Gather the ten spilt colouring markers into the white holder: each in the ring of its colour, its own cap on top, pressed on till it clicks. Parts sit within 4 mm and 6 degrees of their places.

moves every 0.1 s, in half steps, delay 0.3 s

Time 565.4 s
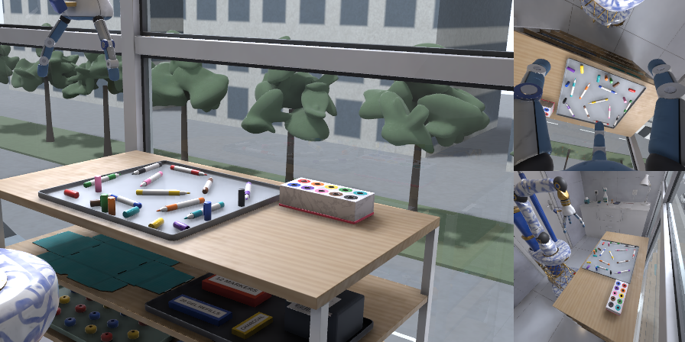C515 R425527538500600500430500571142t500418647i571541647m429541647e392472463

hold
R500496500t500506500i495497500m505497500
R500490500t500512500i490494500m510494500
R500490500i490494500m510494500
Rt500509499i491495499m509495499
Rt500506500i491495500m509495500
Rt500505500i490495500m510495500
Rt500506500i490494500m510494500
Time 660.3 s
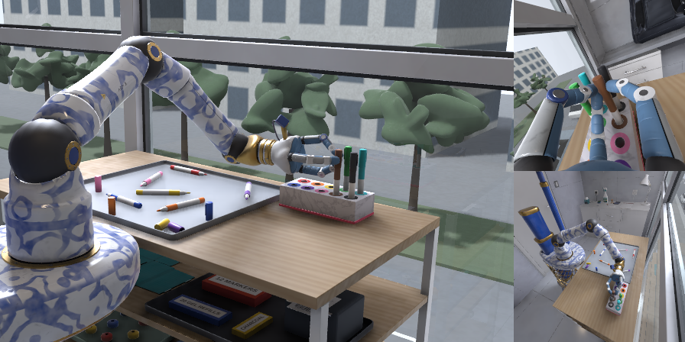C515 R545578579589498454474580446009t500489644i518509647m493499642e441524571

R475486512502500504500t500493500i504503499m493505501
R457478517507500519500t500487502i509506500m485511504
R441470521509500537500t500487502i507505500m486512504
R423472526515500558500t500490502i504502501m489510504
R410478527518498574500i499500501
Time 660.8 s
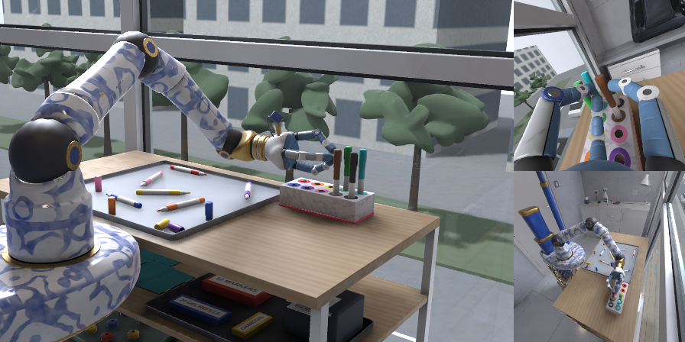C515 R541576582589501454471580447019t500483644i521512646m489502642e439522571

R400486528519496580500m497503501
R396494530520492578500
R390502533522490576500m499501500
R388510532522490572500
R383518533522488569500
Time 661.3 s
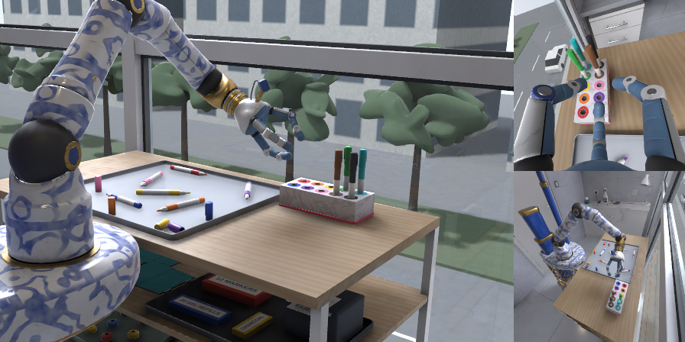C515 R518572589573556460431558456042t500471646i526515647m476514646e435498555

R383526533522488565500
R383532533524488559500
R381540532523488556500
R381548532522490550500
R385554532519492541500
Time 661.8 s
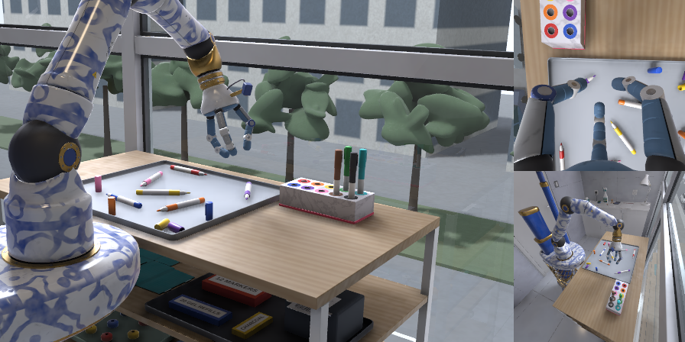C515 R486578599529594482412518455042t500471646i525515647m475515646e438487541

R403558527515494529500
R425556520510496518500
R455546511505498511500
R477534506
R493520503
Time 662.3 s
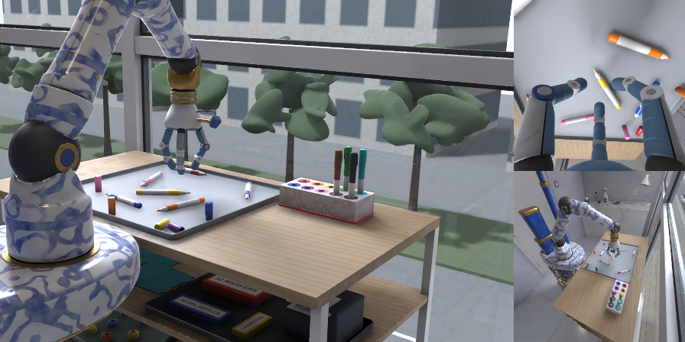C515 R456591608496600499414496449042t500471646i525515647m475515646e440487539

hold
R501500498
hold
R500502500t500502500i497498500m502499500
R500516500t500505500i495497500m504498500
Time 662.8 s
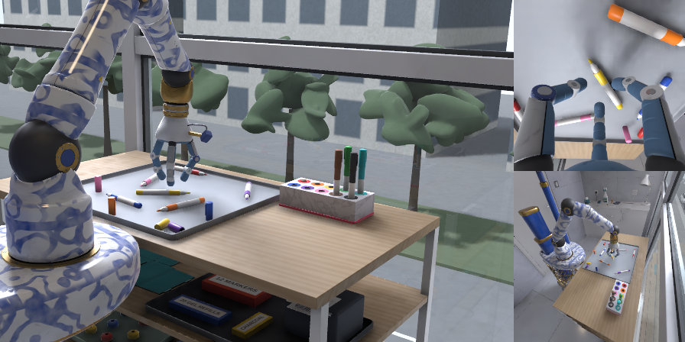C515 R452597609493600500414494449042t500471646i525515647m475515646e441489542

R500528500500498500500
R500532500t500505500i495497500m504498500
R500530500t500505500i495497500m504497500e500510514
R500522500t500505500i495497500m504497500e497508512
R500514500t500505500i495497500m504497500
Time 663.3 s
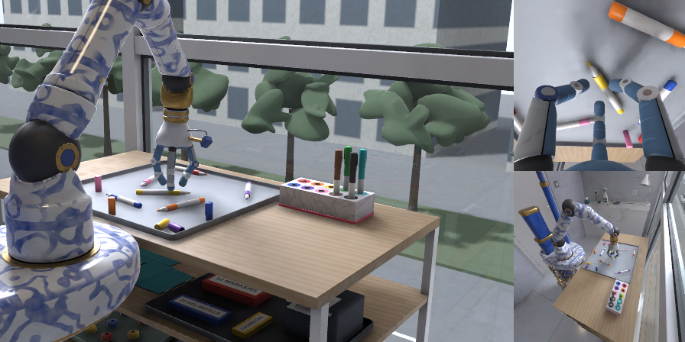C515 R451601609493600500415494448033t500475646i521512647m478513646e441490543

R500508500t500504500i495497499m504498500
Rt500504501i495497500m504498500
Rt500499500i500499500m505498500
Rm505497500
Rm505497500
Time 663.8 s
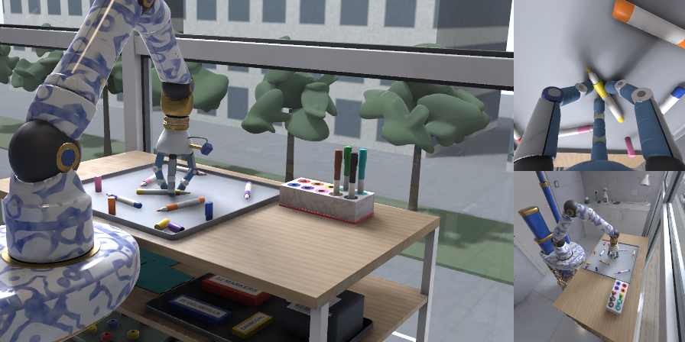C515 R452605609493600500415495448021t500482646i515509647m483509647e441492545

Rm506497500
Rt500499501m507497499
Rm507497499
Rm508497499
Rm508497499
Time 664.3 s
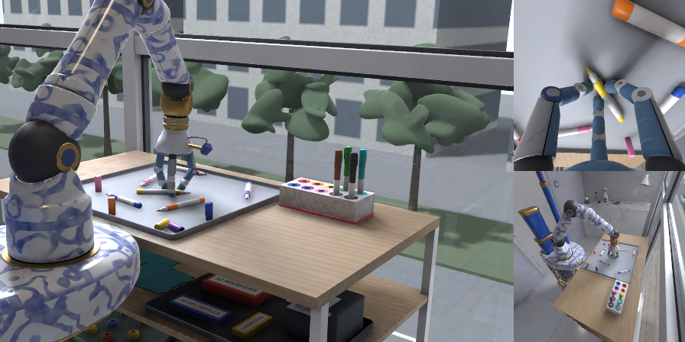C515 R451605609493600500415494448018t500481646i516508647m486506648e441492546

Rm508497498
Rt500504498i492497497m509496495
Rt500513494i481491490m519491487
Rt500520489i472486482m528486478
Rt500518490i472485481m528488478
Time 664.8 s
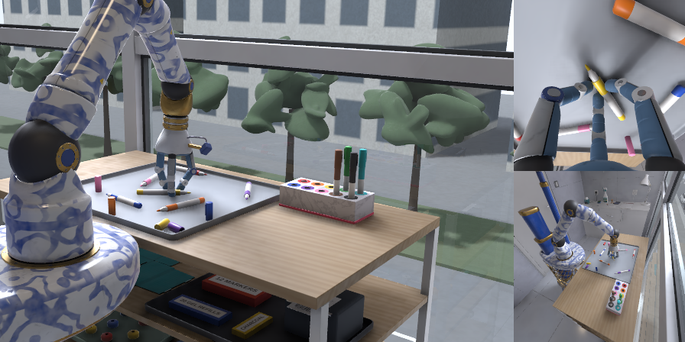C515 R451604609493600501415494448017t500481647i518508647m490504648e441492545

Rm525491481
hold
hold
R501492498
R506474499
R518448498
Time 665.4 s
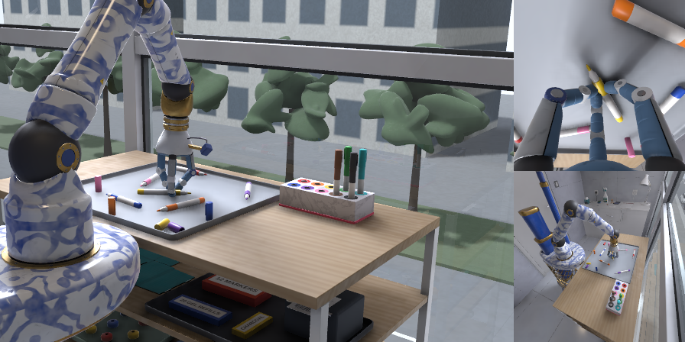C515 R452605609493600500415494448007t500489643i515508646m494498644e441492546

R537426495496502495500
R565416495490506479500
R589418492482510462500
R602430490476514449500
R608444489473516439500
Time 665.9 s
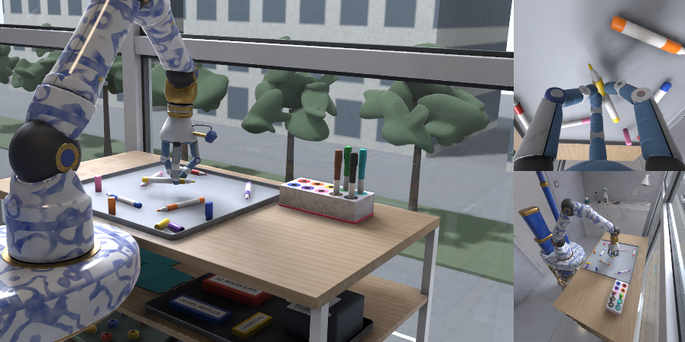C515 R456595608494600499415495448006t500489643i514508645m494497644e441489541

R611456492473516432500
R611464492472516429500
R613472488475514426500
R614480486478512424500
R618486484480510425500
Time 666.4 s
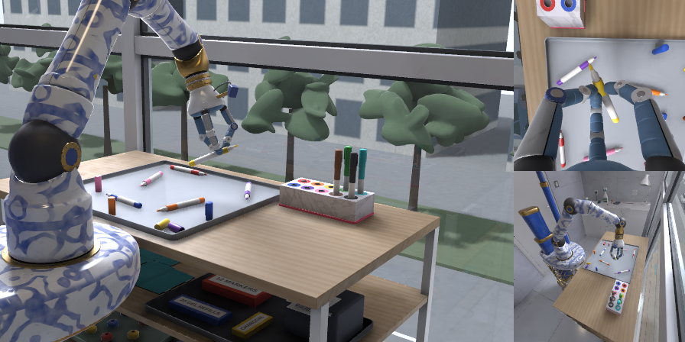C515 R483578605537590478413525457006t500489643i514508645m494497644e435491547

R621492484480508425500e489576567
R622498482482504429500
R621502479486502434500
R611510477490500450500
R592516477492498468500
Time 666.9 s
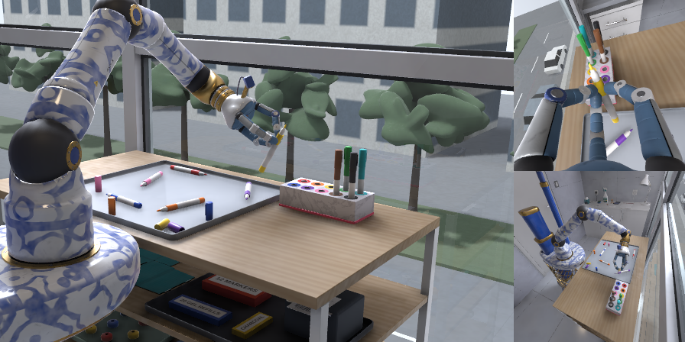C515 R516571600578544456438566457006t500489643i514508645m494497644e432506563

R564516480495498482500
R539514485i475484482
R519508493
hold
R500500500500498500500
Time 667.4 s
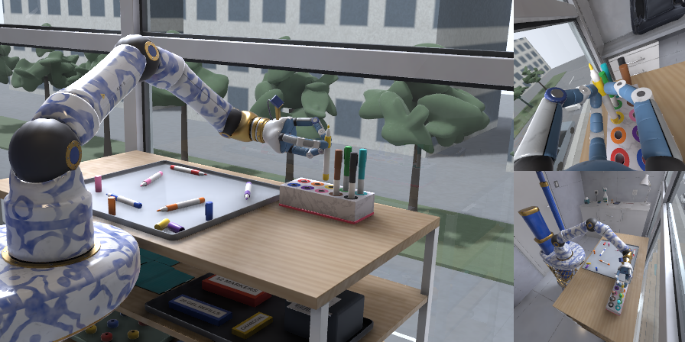C515 R542573594588508452466580450006t500489643i514508645m494497644e440524572

Rm525493482
hold
hold
R500504500496500502500
R497508501493500503500
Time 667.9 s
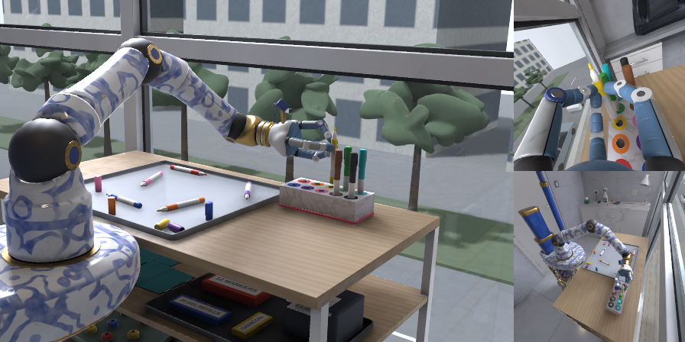C515 R544574593588507453467580450006t500489643i514508645m494497644e441525572

R497510501
R500510500
R501510498
R500510500
R500506500
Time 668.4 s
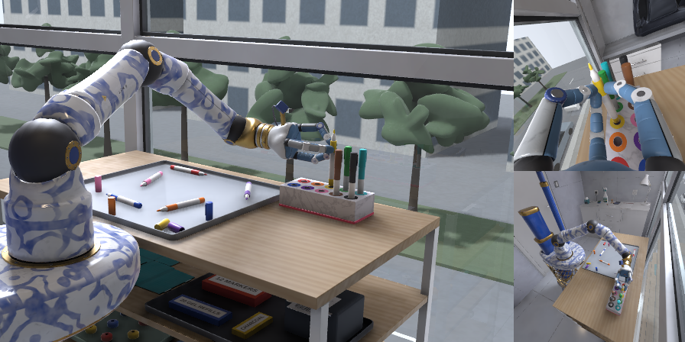C515 R544575593588507453466578447006t500489643i514508645m494497644e441526572

R500502500
hold
hold
R500510500
R500520500
R500530500
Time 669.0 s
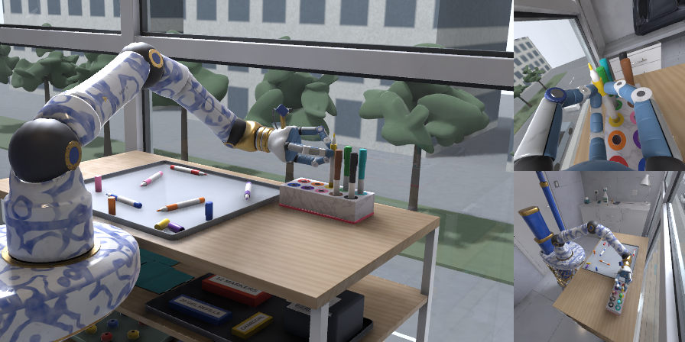C515 R544577593588507453466578448006t500489643i514508645m494497644e441527573

R500532500
R500526500
R500518500
hold
hold
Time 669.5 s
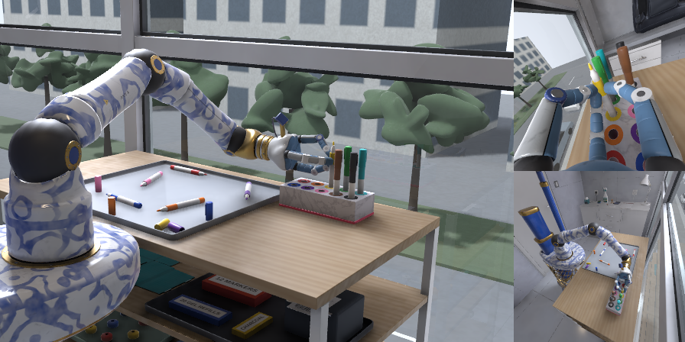C515 R544583593588507453466578447006t500489643i514508645m494497644e442531574

hold
hold
Rt500511495i480488488m519493487
R497498501t500504498i493496496m507498496
R494496501t500499500i501500500m499500500
R491494503i501500500m499501500
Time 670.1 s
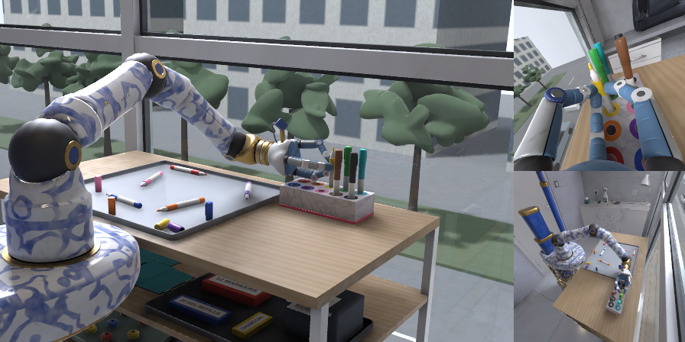C515 R544585593588507453466578448006t500489643i514508645m494497644e442533574

R486490507t500498500i501500500m499501500
R476484511502500501500t500498499i501500499m499501499
R458468506509502508500t500494500i504502499m494504500
R439452498521504516500t500486502i510506500m484512501
R426448482546510525500t500486503m484514502
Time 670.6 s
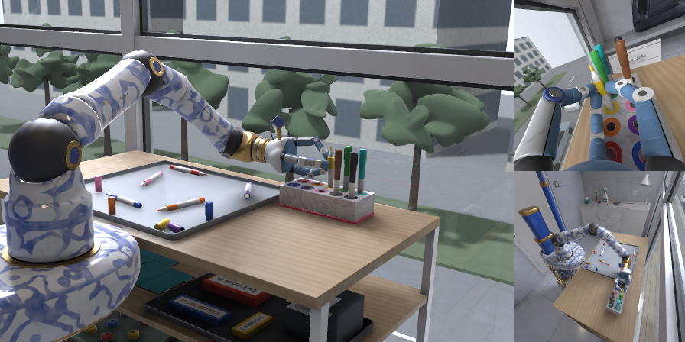C515 R541584594588507453466578448011t500486644i516509646m492499645e441532574

R417454469567516530500t500491502i506504501
R412464459577526532500t500496501m494507501
R411476453577534532500t500499501
R411486449574542529500t500499501
R409492445571548530500
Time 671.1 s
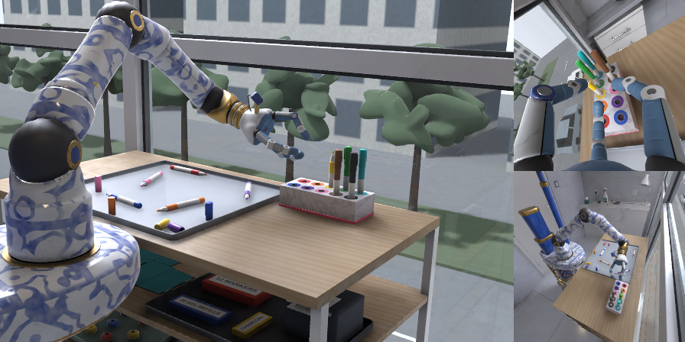C515 R523573591580540456449584482040t500472646i525514646m476512646e433507564

R406500443565552533500
R404508439557554533500
R403516436550556533500
R400522434545556534500
R400528434537556534500
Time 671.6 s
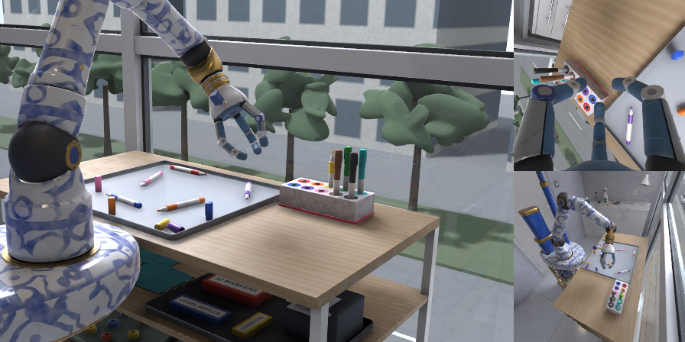C515 R498572577549582470438557554042t500471647i525515646m475514646e429483538

R398536433532554535500
R400550434526548534500
R403560436519542529500
R417564448512530522500
R437566461506516513500
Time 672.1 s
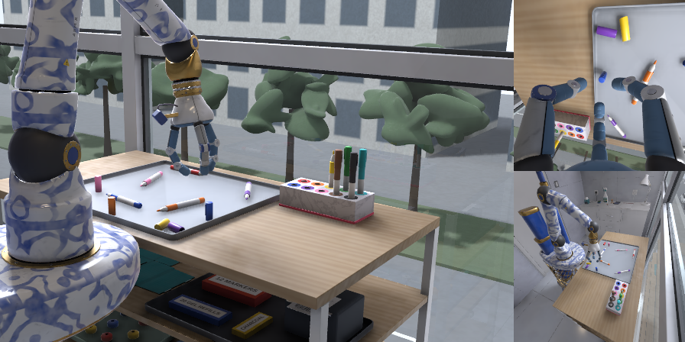C515 R470580561513598488465516592042t500471647i525515646m475514646e424474513

R465554477503506507500
R485536490
R496518495
hold
R500500500
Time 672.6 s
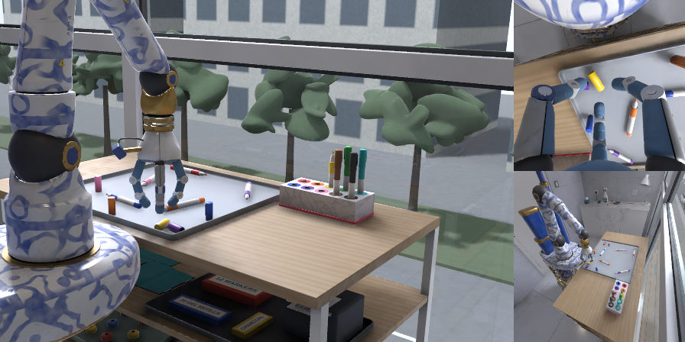C515 R453595551499600496482504598042t500471647i525515646m475514646e422472507

hold
Rt500502500i498499500m502499500
R506502499499494502500t500505499i495497499m504498499
R514504497499486502500t500502500i499499500m501500500
R517504497499482502500t500505498i495497498m505497498
R517504497500484500500t500499501i501500501m499500501
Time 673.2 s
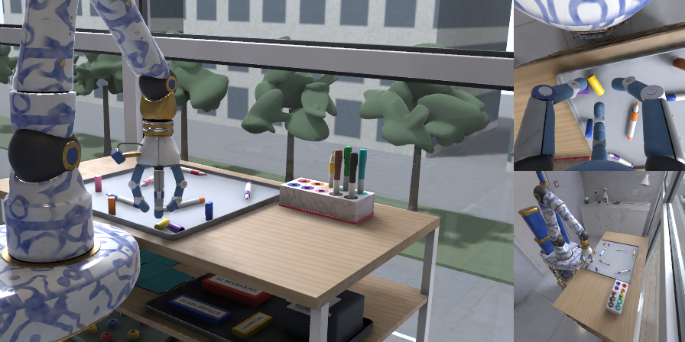C515 R453597551498600495481504598040t500472647i524514646m476514646e423473509

R511512498500490500500
R503522499t500498501
R500528500t500499500i501501500
R500526500
R500520500
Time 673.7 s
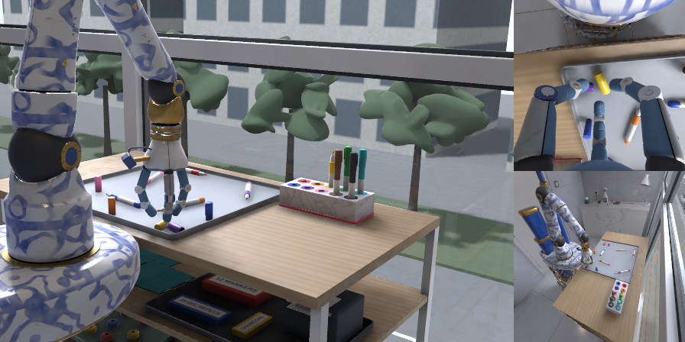C515 R456599550498600495469504595036t500473647i523513647m477513646e424473512

R500514500
hold
R498506499m499501501
hold
hold
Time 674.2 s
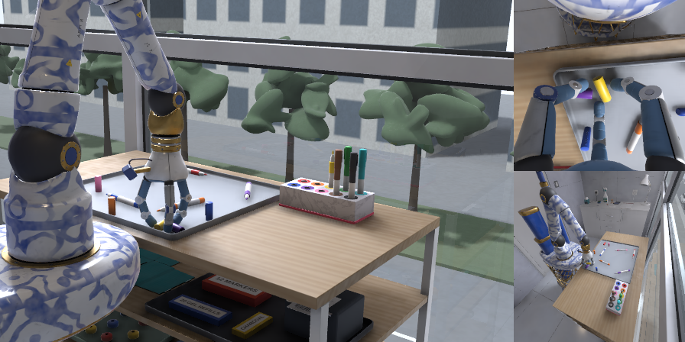C515 R456604550498600495469504595037t500473647i523514646m478513646e427475517

Rm498502502
Rt500503500i499499501m500501502
Rt500505500i496498500m502499501
Rt500505500
Rt500505500i495497500m503499501
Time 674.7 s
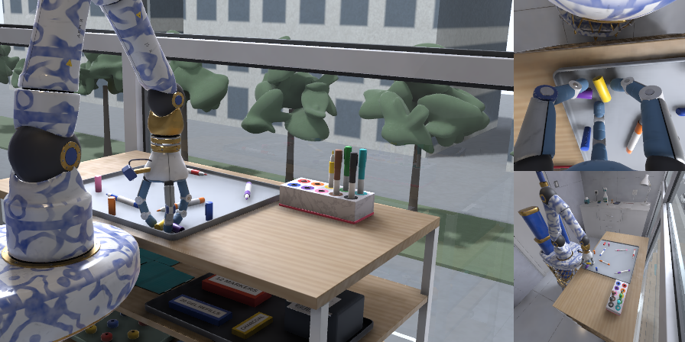C515 R456604550498600495469504595037t500473647i523513646m478512645e427475517

Rt500505500i496498500m503499501
Rt500505500i496498500
Rt500505500i496498500m503499501
Rt500505500i496498500m503499501
Rt500505500i501500500m498501501
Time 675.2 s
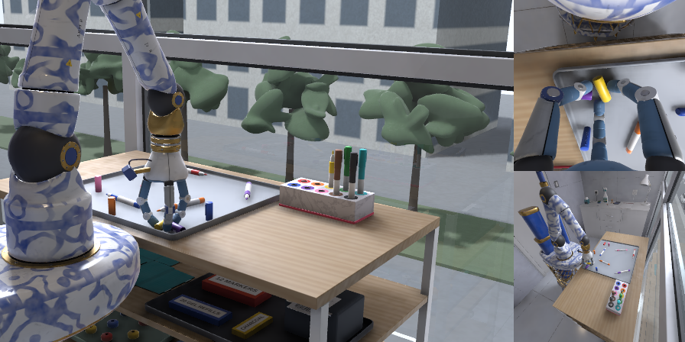C515 R456604550498600495469504595025t500481647i518511646m481511646e427475517

Rt500505497i493496497m505497498
Rt500511494i485491492m513493493
Rt500516490i478486486m520488488
Rt500514492m517491490
Ri480486488m512497495
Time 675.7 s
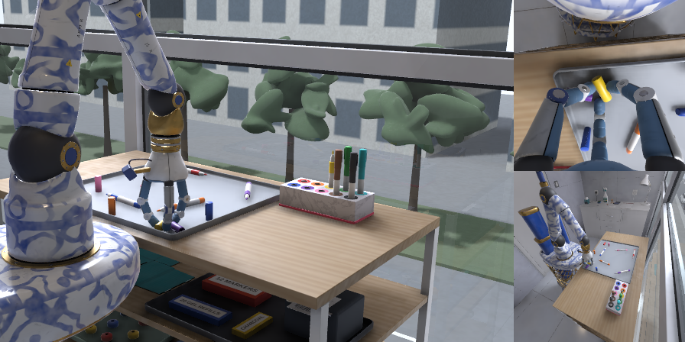C515 R456604550498600495469504595019t500486646i517510646m483510645e427475517

Ri480485488m508503498
Ri481484488m507505499
Rm508505498
hold
Ri481482487m509506498
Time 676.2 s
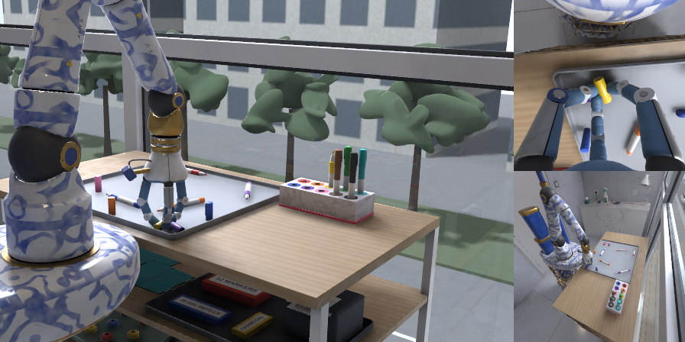C515 R456605550498600495469504595009t500490644i515511645m491501641e427475517

R500502500
R502492501t501511495i481481487m509507498
R503476502
R515450510
R530428520498496496500t500510494i477487487m510496494
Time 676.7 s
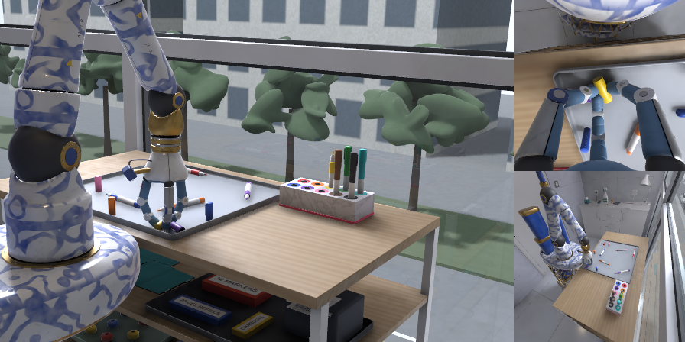C515 R456604550498600495469504595009t500490644i516511646m492502641e427475517

R552418537491484485500
R571416552482470473500
R582424561474458464500i479484487
R585436563465452458500
R588448563459450456500t500510494i482483487m511500494e503522579
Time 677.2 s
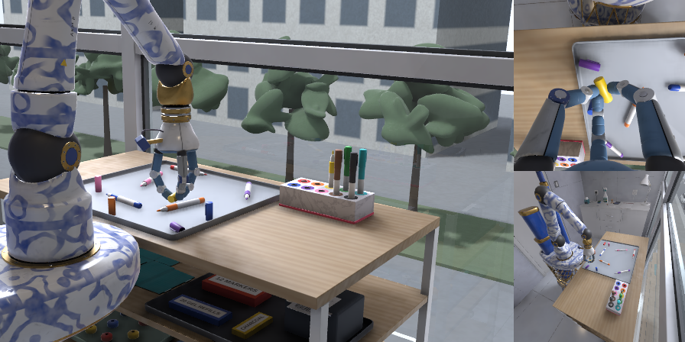C515 R465588556505599491462510592008t500491644i515512647m492501641e424473511

R590456564452450456500
R591462562446450458500
R589468561441452459500i482482487m511501495
R593474559435456460500
R593478559433462461500
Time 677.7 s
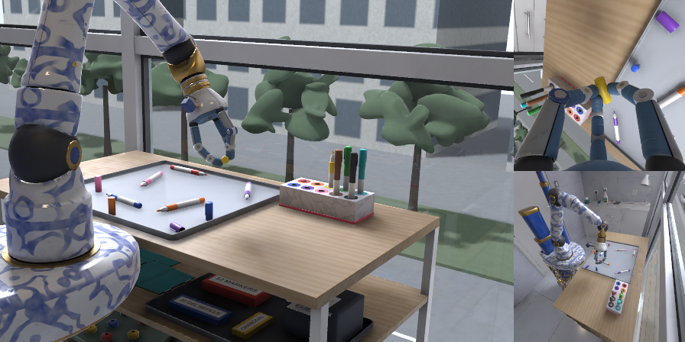C515 R489573571547583469440556557008t500491644i515512646m492501641e425477526

R595484555429468463500
R599488553428472464500
R605494552427478466500i482482487m511502495
R608500547430484468500
R602508534444490475500
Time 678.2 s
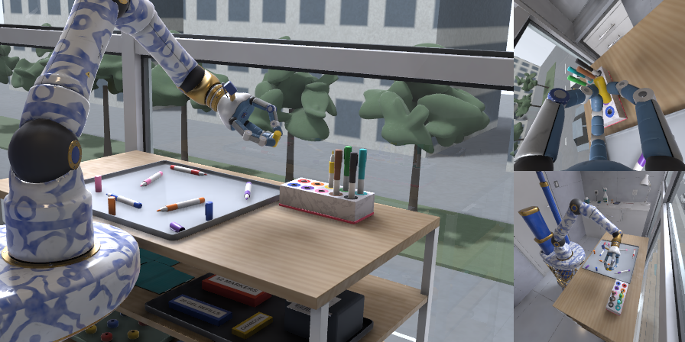C515 R514566585580538454453588492008t500491644i515511646m492501641e428494553

R591516519461492484500
R566518505478496490500
R542516499
R519510496t499511494i482481487m511502495
R507504497
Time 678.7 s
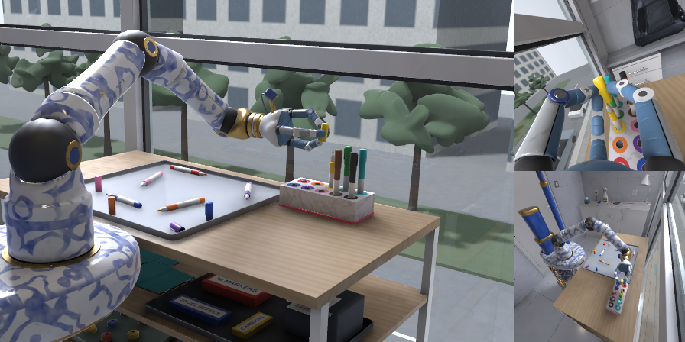C515 R540566593588498453473579445008t500491644i516511647m492501641e439521571

R500502500500498500500
hold
R500500500501500498500i480483486
R502502501510500492500
R502506501519500486500t500510494i477488486m509497495
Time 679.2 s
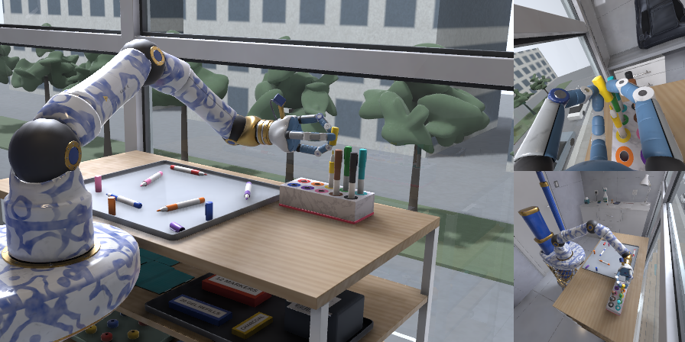C515 R544568593589496454474579444008t500491644i518509647m493502641e442526572

R502510501515500488500
R500512500
R500516500i480484487m510499494
R500520500
R500524500
